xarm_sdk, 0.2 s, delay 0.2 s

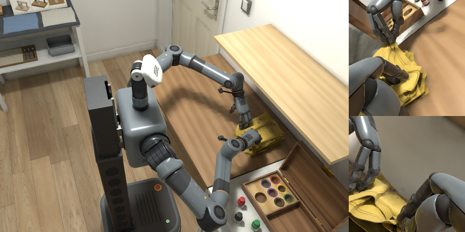R 587 -85 96, 51 21 -83, 77 31 55, 0, tips 14 39 122, 23 44 123, 6 51 126, -13 48 120. L 583 87 73, -1 4 -100, -17 98 4, 96, tips 17 13 122, 29 -103 124, 6 -107 125, -18 -107 121. Base. Camera -102 -918 1300, 22 66 -72, 96 -28 3
right.set_servo_cartesian([587.0, -84.9, 96.3, 146.5, -0.3, 112.2])
right.set_gripper_position(0)
right.move_thumb(13.8, 39.0, 122.3)
right.move_index(23.2, 44.3, 122.7)
right.move_middle(5.6, 50.7, 126.4)
right.move_ring(-12.6, 47.6, 120.5)
left.set_servo_cartesian([583.4, 86.7, 73.3, 177.7, -0.2, -170.3])
left.set_gripper_position(850)
left.move_thumb(16.5, 12.6, 121.9)
left.move_index(28.8, -103.3, 124.4)
left.move_middle(5.6, -107.1, 124.9)
left.move_ring(-18.0, -107.5, 120.7)
base.move(0.0, 0.0, 0.0)

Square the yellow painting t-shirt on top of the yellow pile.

right.set_servo_cartesian([588.8, -95.0, 87.2, 148.5, -0.2, 109.9])
right.move_thumb(18.5, 53.5, 117.5)
right.move_index(22.6, 37.1, 119.5)
right.move_middle(5.6, 41.5, 121.6)
right.move_ring(-13.1, 47.5, 120.4)
left.set_servo_cartesian([582.9, 93.6, 72.9, 177.6, -0.2, -170.3])
left.move_thumb(16.6, 12.7, 122.1)
left.move_index(29.3, -106.3, 123.2)
left.move_middle(5.6, -106.2, 124.8)
left.move_ring(-18.0, -107.2, 121.6)
base.move(0.2, 0.0, 0.0)
